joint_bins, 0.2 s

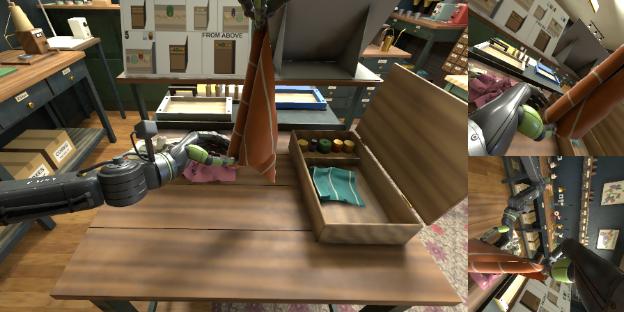R joints 120 32 -71 82 115 -71 -57, 498 -30 486, 66 17 -74, -25 97 0, 0, tips 11 46 124, 21 50 126, 2 54 128, -13 47 122, -28 49 109. L joints 82 52 -91 125 13 -32 152, 491 24 228, 16 -94 -29, -99 -16 -2, 42, tips 15 -18 125, 21 -75 125, 4 -75 125, -13 -76 122, -27 -78 109. Torso joints 357. Base. Head 0 40. Camera 109 14 539, 76 -1 -65, 0 -100 1

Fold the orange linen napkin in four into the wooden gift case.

128 128 128 128 128 128 128 0 128 128 128 128 128 128 128 128 128 128 128 128 128 128 128 128 126 129 127 128 126 128 112 128 128 128 128 128 128 128 128 128 128 128 128 128 128 128 128 128 128 128 128 128
